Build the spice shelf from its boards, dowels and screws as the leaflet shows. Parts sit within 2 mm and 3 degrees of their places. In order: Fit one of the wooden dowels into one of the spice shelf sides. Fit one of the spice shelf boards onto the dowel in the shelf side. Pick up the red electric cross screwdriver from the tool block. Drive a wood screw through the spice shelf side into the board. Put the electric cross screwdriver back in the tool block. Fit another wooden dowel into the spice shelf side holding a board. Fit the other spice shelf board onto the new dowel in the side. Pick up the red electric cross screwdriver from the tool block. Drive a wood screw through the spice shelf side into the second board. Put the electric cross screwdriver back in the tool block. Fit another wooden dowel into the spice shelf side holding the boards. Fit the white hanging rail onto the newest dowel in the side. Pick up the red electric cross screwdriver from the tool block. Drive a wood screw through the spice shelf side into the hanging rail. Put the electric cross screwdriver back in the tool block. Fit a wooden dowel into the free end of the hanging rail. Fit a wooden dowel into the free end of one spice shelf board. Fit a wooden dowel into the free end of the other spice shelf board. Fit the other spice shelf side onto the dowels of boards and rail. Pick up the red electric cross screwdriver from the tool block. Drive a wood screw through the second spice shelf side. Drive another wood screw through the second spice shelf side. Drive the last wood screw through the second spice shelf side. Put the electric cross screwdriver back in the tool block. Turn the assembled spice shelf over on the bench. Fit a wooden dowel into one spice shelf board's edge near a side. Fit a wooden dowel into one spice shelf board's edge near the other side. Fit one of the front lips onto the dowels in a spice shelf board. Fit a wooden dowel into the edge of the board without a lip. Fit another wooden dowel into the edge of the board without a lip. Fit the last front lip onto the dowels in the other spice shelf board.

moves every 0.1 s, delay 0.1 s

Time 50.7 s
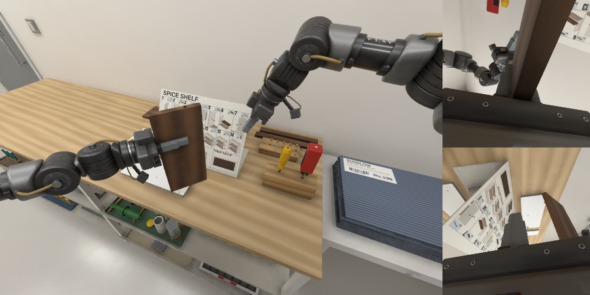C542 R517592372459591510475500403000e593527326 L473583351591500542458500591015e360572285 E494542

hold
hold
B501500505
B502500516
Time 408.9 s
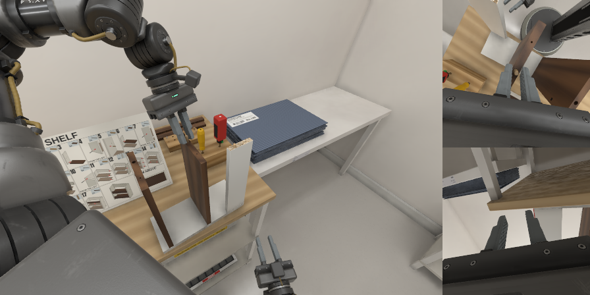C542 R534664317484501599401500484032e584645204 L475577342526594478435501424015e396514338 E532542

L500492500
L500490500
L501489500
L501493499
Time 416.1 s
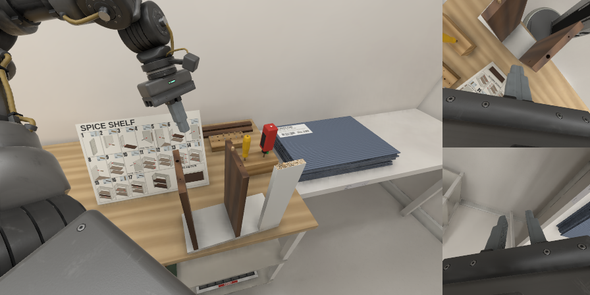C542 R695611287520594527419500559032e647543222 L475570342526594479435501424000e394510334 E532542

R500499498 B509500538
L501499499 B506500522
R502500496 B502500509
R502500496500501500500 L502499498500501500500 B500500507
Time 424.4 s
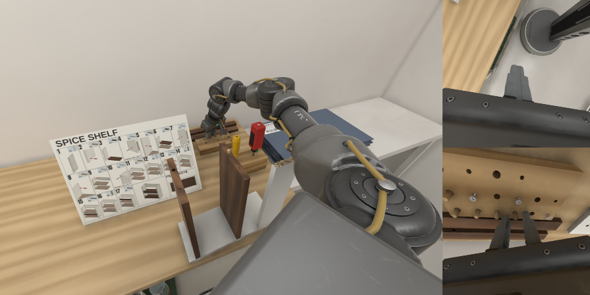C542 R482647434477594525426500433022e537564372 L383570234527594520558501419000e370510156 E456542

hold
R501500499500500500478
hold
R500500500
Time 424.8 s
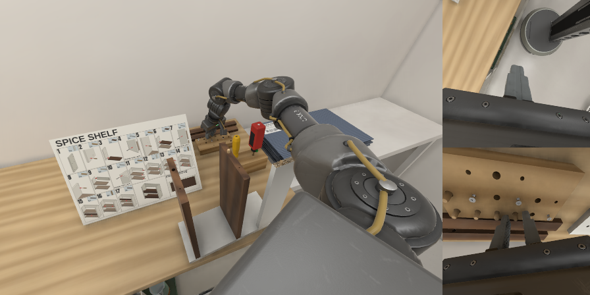C542 R482647434477594525426500433018e537563372 L383569234527594520558501419000e370510156 E456542

hold
hold
hold
hold
hold
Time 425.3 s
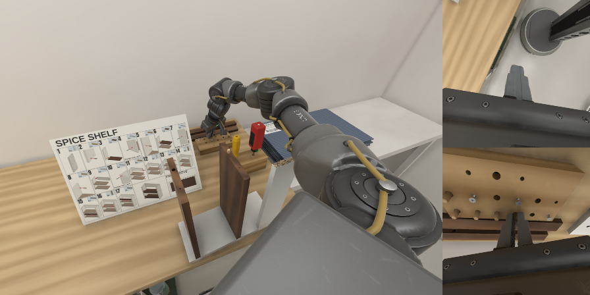C542 R482647434477594525426500433006e537563372 L383569234527594520558501419000e370510156 E456542

R500497500
R500492500
R500484500
R500475498500498500500
R499463494500492499500
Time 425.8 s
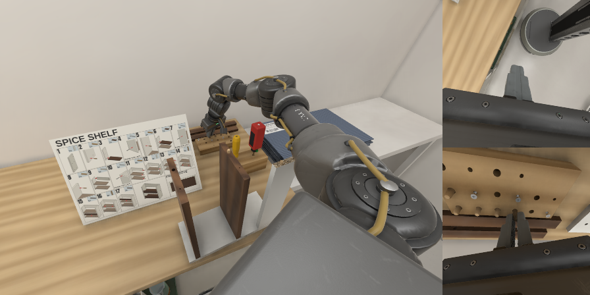C542 R482643434477594525426500433006e539560372 L383569234527594520558501419000e370510156 E456542

R498454488500484498500
R497447479500475498500e516465499
R496444471501468498500
R495444465501465499500
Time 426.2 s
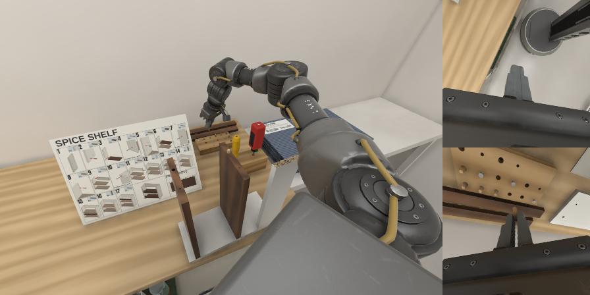C542 R481626429474594521441502419006e543551372 L383569234527594520558501419000e370510156 E456542

R493445460501464499500
R492448456502464500500e516468494
R491451454503464500500e514464492
R491454451503465500500e510464491
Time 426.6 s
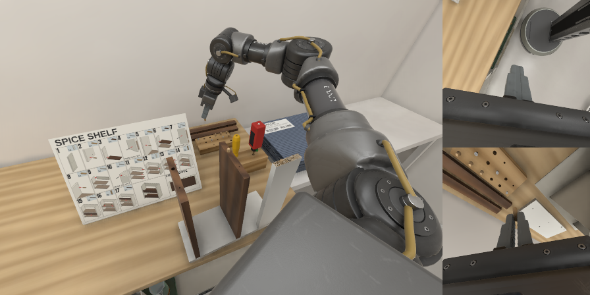C542 R479604414467594510486505401006e550538370 L383569234527594520558501419000e370510156 E456542

R491457448503465500500e507464489
R491459446502466500500e504465488
R491461444502466500500e501467488
R490464441502467499500e497467487
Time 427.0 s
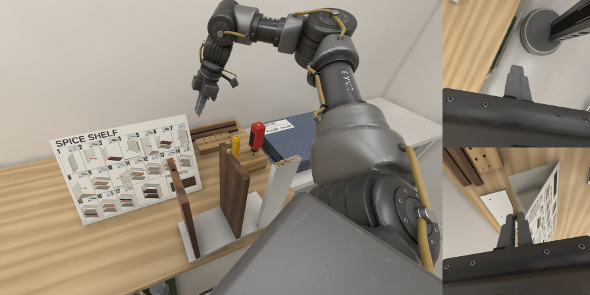C542 R475587394465594498534511406006e554524366 L383570234527594520558501419000e370510156 E456542

R490466440502467499500e493468487
R491469438501468498500e489471487
R492472437500468497500e486468485
R492476436499469497500e483468484
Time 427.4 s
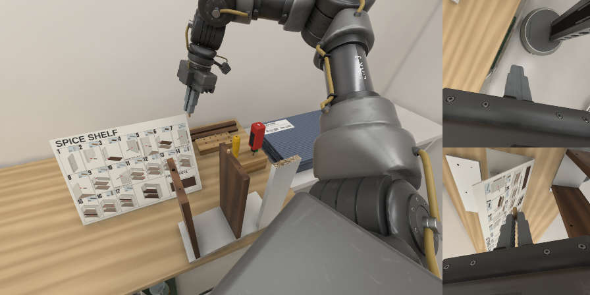C542 R472573370470594487571513431006e553511361 L383569234527594520558501419000e370510156 E456542

R493479434498469496500e480471484
R495485433497471496500
R497489433496472495500
R500498436495473495500
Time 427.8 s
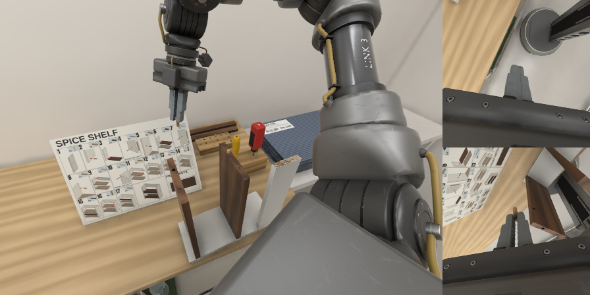C542 R469564341485595474595507471006e543499354 L383570234527594520558501419000e370510156 E456542

R504506441495475495500
R505510454495481496500
R505509470496488498500
R504506485497494499500
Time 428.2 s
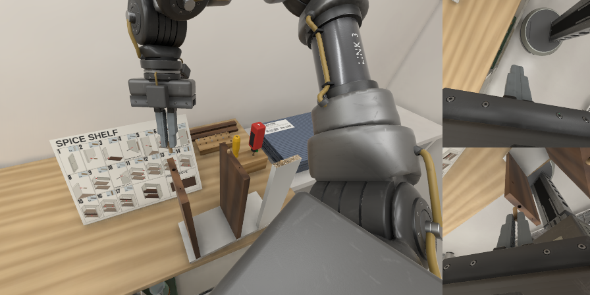C542 R470566321499595468600501498006e537498353 L383570234527594520558501419000e370510156 E456542

hold
R500501499
hold
hold
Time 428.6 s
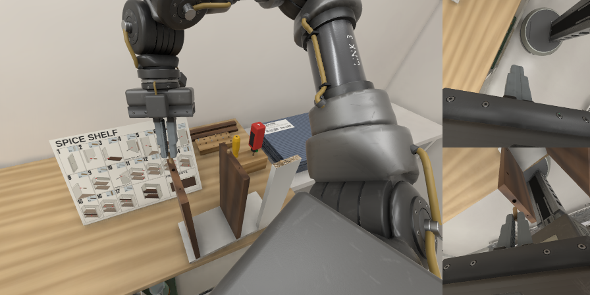C542 R471567317501594465600500504006e535499354 L383569234527594520558501419000e370510156 E456542

hold
R501504499
R502508499
R502511499
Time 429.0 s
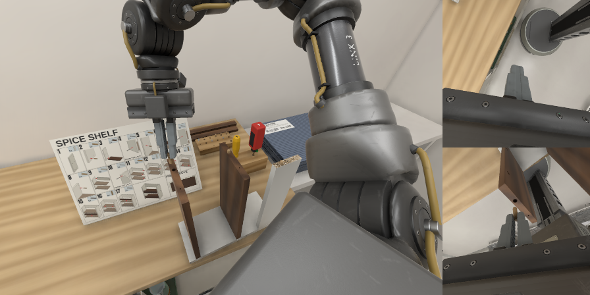C542 R471568317501594465600500504006e535500355 L383570234527594520558501419000e370510156 E456542

R500512499
R500512499
R500510499
R500509500
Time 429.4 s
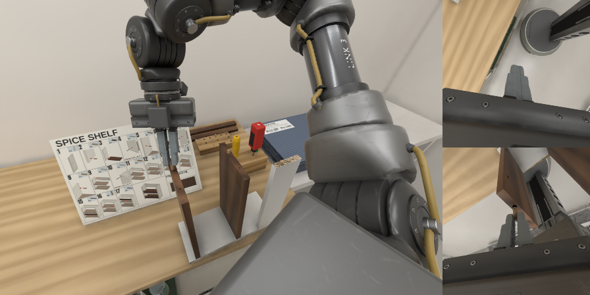C542 R471572316501594465600500504006e534502356 L383570234527594520558501419000e370510156 E456542

R500509500
R501511499
R501512499
R500511500
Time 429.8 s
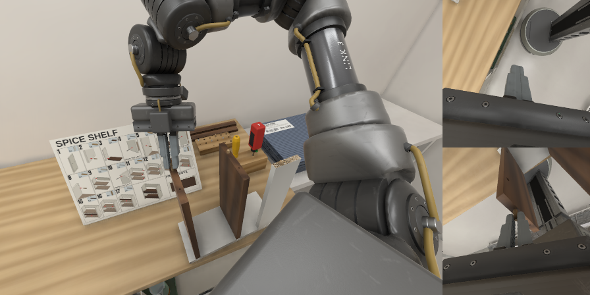C542 R471575317501594465600501504006e534503357 L383570234527594520558501419000e370510156 E456542

R501510500
hold
hold
hold
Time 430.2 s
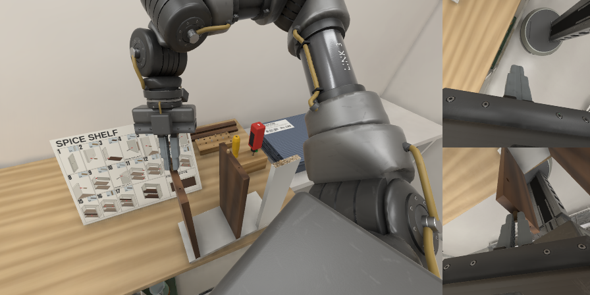C542 R471576317501594465600501504006e534504358 L383570234527594520558501419000e370510157 E456542

R500506500
R500505500
R500503501
R500502502500500499510
R500501501500500499509
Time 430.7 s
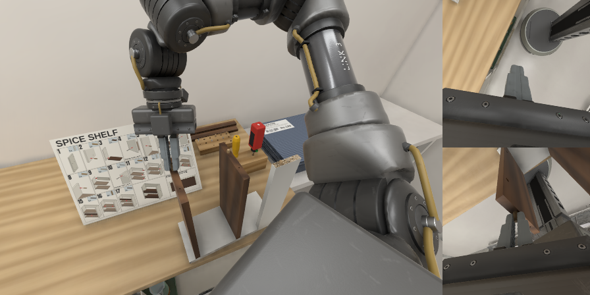C542 R471576317501594465600500504006e533504357 L383569234527594520558501419000e370510156 E456542

hold
hold
hold
R501495500
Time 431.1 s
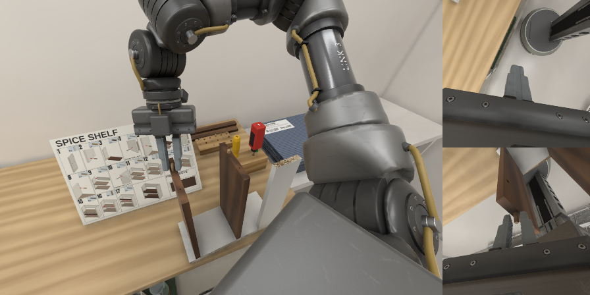C542 R471576317502594465600499504015e533504357 L383569234527594520558501419000e370510156 E456542

R501490500
R500488500
R500490500
R500494500
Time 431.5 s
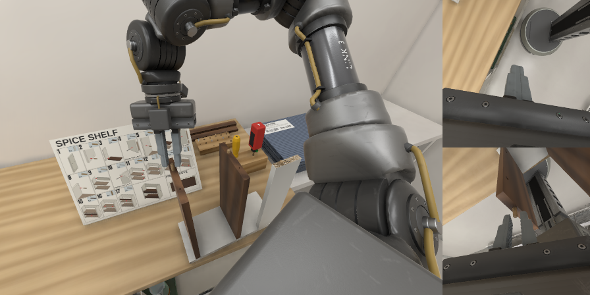C542 R471573317502594465600499504015e534502356 L383569234527594520558501419000e370510156 E456542

hold
hold
R500500500500500500485
hold
hold
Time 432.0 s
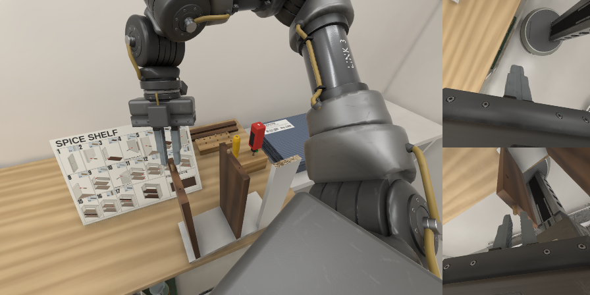C542 R471572317502594465600499504015e534502356 L383569234527594520558501419000e370510156 E456542

hold
hold
R500502500
R500505500
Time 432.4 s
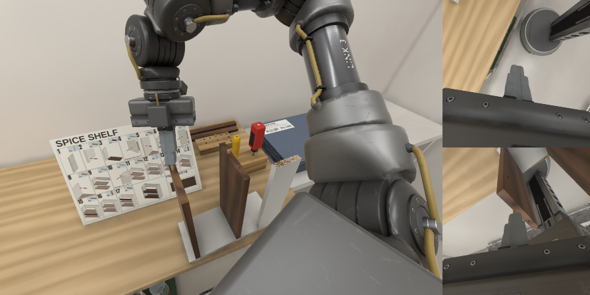C542 R471572317502594465600499504000e534502356 L383570234527594520558501419000e370510156 E456542

R500509500
R500511500
R501516500
R501520500
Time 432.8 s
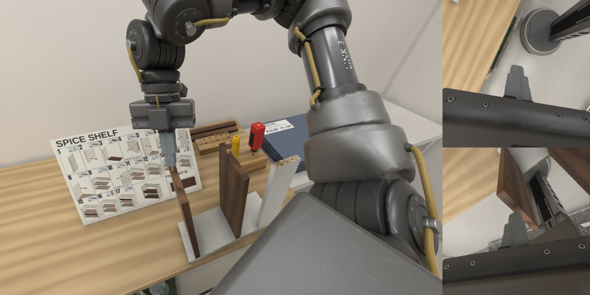C542 R471573317501594465600500504000e533503357 L383570234527594520558501419000e369510157 E456542

R501522500
R501523500
R501522500
hold
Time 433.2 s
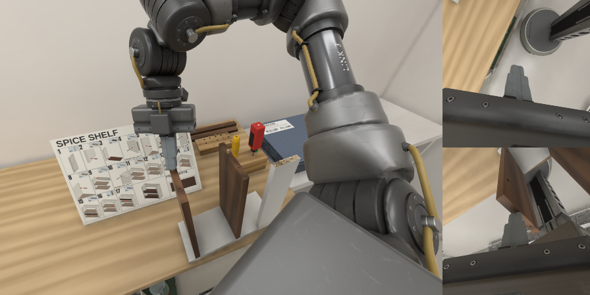C542 R471576317501594465600501504000e533504358 L383570234527594520558501419000e369510157 E456542

hold
R501520501
R501521501
hold
R501521502
hold
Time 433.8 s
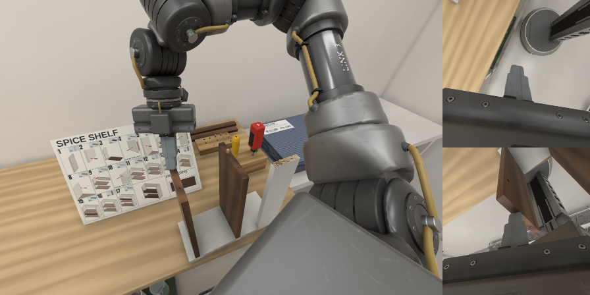C542 R471576318501594465600501504000e533505359 L383570234527594520558501419000e369510157 E456542

hold
R501519501 L501496510
R501515501 L503491520
R501509500 L507484535
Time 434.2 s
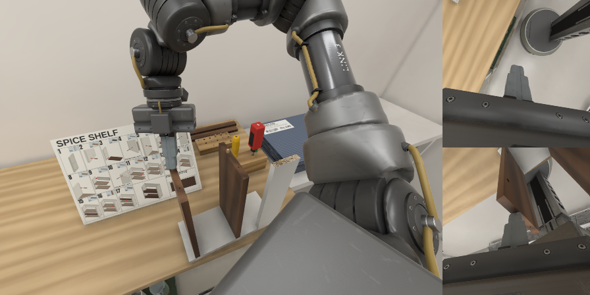C542 R471576318501594465600501504000e533505359 L383569235527594521558501419000e369510158 E456542

R501502500e500497498 L511477546
R501493500e502492495 L514473552
R501485499 L514474550
R500482498 L512480537
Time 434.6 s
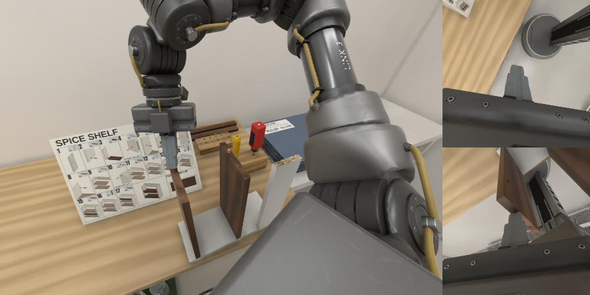C542 R471573317502594465600499504000e534502356 L388559253527594520558500419000e373497176 E456542

R500486498 L507487524
R499493499 L503494511
hold
R499500500
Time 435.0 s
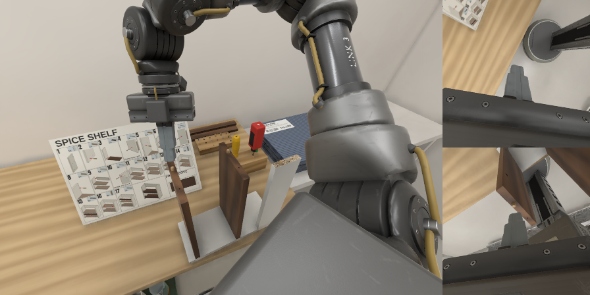C542 R471569317502594465600500504000e534500355 L391554262527594520558500419000e374495183 E456542

hold
R501500500
hold
hold
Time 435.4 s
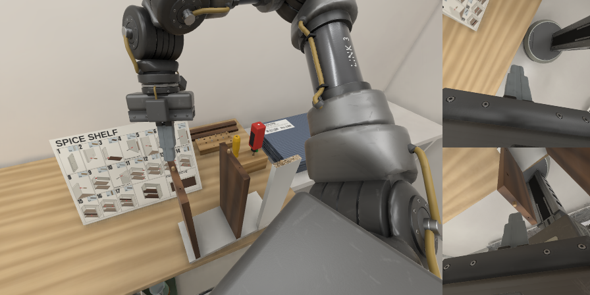C542 R471569317502594465600499504000e534500355 L391554262527594520558501419000e374495183 E456542

hold
R501501500
hold
R501500500
hold
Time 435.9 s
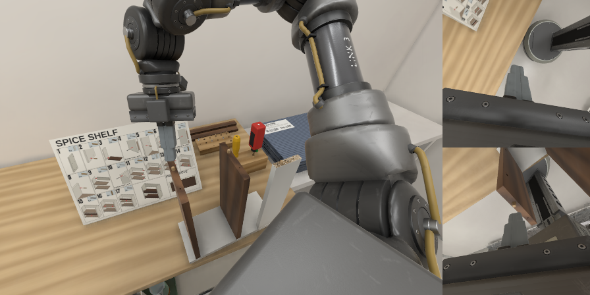C542 R472569317502594465600499504000e535500355 L391554262527594520558501419000e374495183 E456542

hold
B500500499
B500500495
B499500489
B498500483
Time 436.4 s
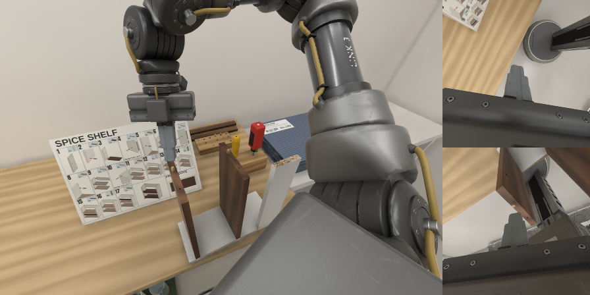C542 R472569317502594465600499504000e536500355 L391554262527594520558501419000e374495183 E456542

B498500478
B498500472
L500500501 B498500467
B497500462
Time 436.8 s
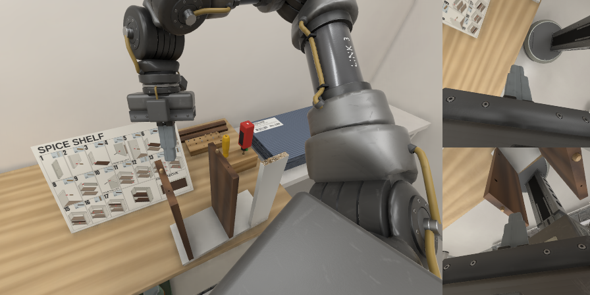C542 R471569317502594465600499504000e537500354 L390554262527594520558501419000e373495185 E456542

R501500501 B497500457
B496500451
B496500447
B496500443
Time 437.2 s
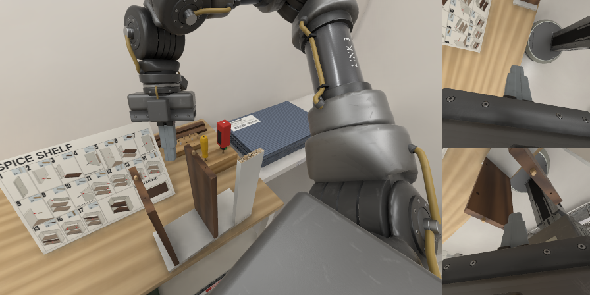C542 R472569317502594465600499504000e535500355 L390554262527594520558501419000e374495183 E456542

L501500500 B496500439
B495500435
B494500431
L501499500 B494500428
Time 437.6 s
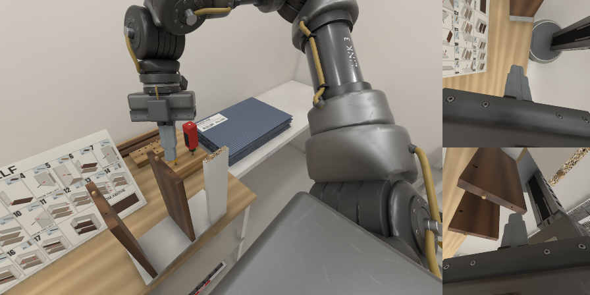C542 R472569317502594465600499504000e535500355 L391555262527594520558501419000e374495183 E456542

B494500424
B494500423
B494500419
R501500500 B494501418
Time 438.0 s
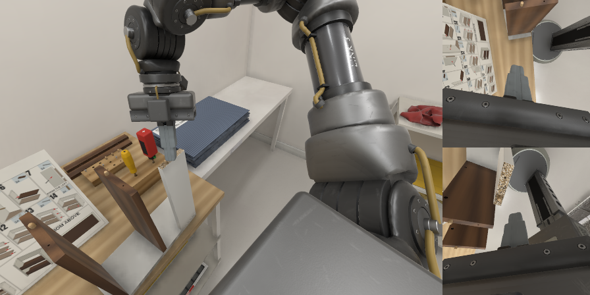C542 R472569317502594465600499504000e539500354 L390554262527594520558501419000e373495187 E456542

R501500500 L501500500 B494501416
B493501415
B493501415
B493501414
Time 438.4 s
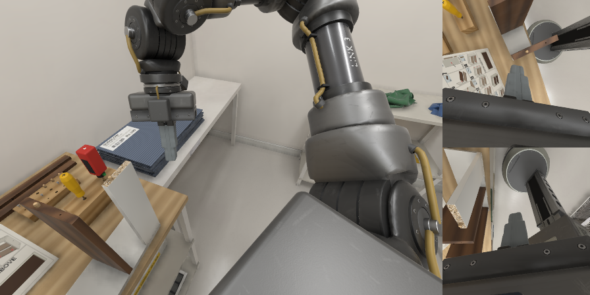C542 R472569317502594465600499504000e535500355 L391554262527594520558501419000e374495183 E456542

B494501414
B494501414
B494501415
L500500500 B493501415
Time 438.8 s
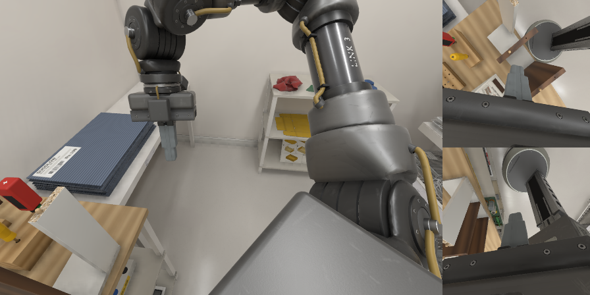C542 R472569317502594465600499504000e535500355 L391554262527594520558501419000e374495183 E456542

B493501417
B494501419
B494501421
B494501424
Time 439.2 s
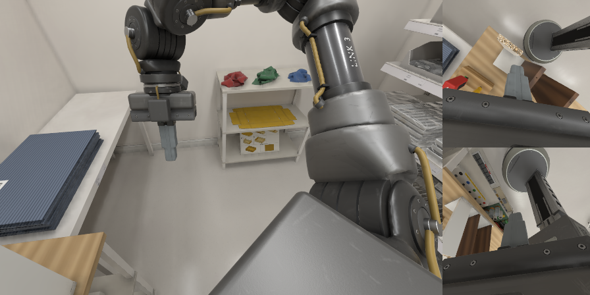C542 R472569317502594465600500504000e535500355 L391554263527594520558501419000e374495183 E456542

B495501427
B495501429
B495501434
R500500499 B495501438
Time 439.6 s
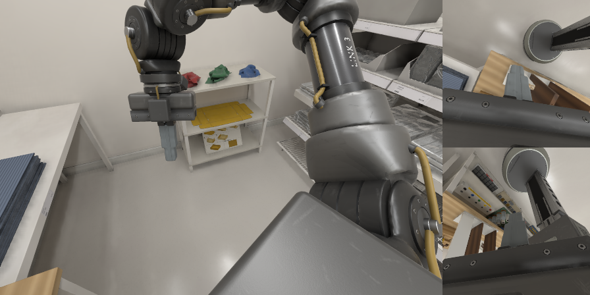C542 R472569317502594465600499504000e535500355 L391554263527594520558501419000e374495183 E456542

B496501441
B496501446
L499500499 B496501449
B497501455
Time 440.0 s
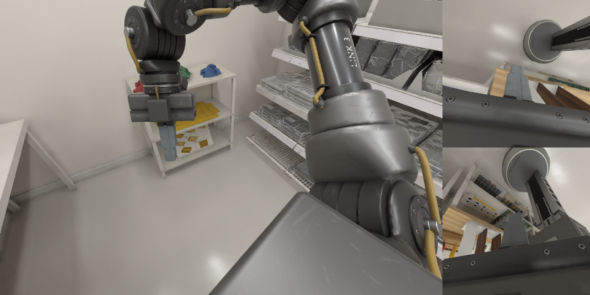C542 R472569317502594465600499504000e537500354 L391554263527594520558501419000e373495185 E456542

B498501459
L500500499 B498501464
R499500500 B498500469
B498500475
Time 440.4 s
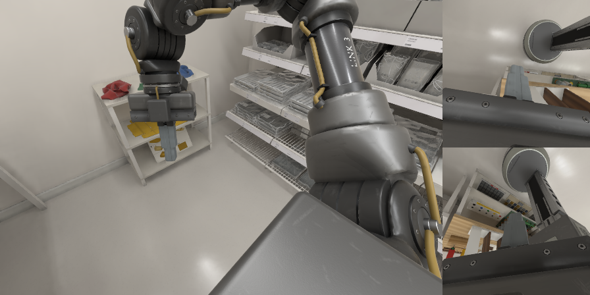C542 R472569317502594465600499504000e536500354 L391554262527594520558501419000e374495184 E456542

B498500480
B499500485
R499500499 L499500498 B500500491
L499500499 B500500497
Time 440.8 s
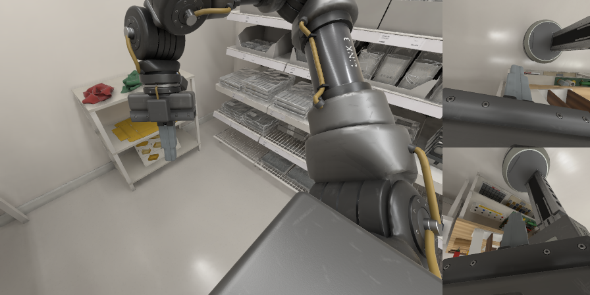C542 R472569317502594465600500504000e535500355 L391554262527594520558501419000e374495183 E456542

B496500499
B489500500
B482500501
B475500503
